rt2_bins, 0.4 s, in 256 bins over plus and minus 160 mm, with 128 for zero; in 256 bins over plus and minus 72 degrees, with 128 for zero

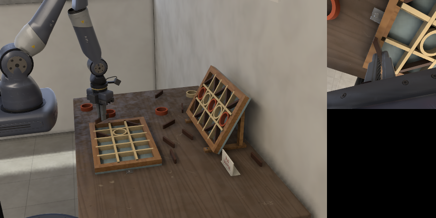R 351 56 58, 0 1 -100, 65 -76 0, 7. Base. Camera 283 -1470 755, 19 89 -41, 98 -22 -2

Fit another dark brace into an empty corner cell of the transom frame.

0 124 110 124 128 128 134 255 128 128 128
